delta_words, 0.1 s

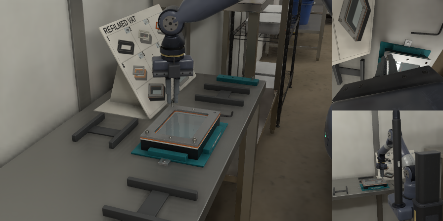R 14 450 1105, -1 100 0, 99 0 11, 8. Base. Camera 1382, 0 40 91, 100 1 0

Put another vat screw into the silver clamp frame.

R down 3 close 8 B500500500
